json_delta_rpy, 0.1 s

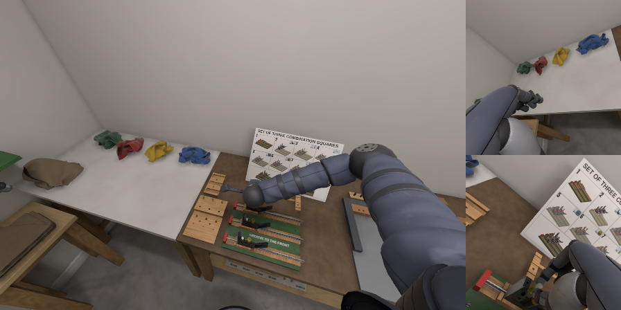R 515 -199 115, 6 -4 -100, 87 -49 7, 0, tips 15 35 124, 16 55 126, 6 44 67, -10 41 60, -21 40 54. L 371 371 479, 0 0 -100, -100 0 0, 96, tips 15 12 123, 21 -106 124, 4 -106 125, -13 -107 122, -28 -104 102. Base. Camera 130 -19 747, 72 -18 -68, -24 -97 0

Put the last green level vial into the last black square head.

{"right": {"position": {"x": 0.5, "y": -0.5, "z": -9.8}}}
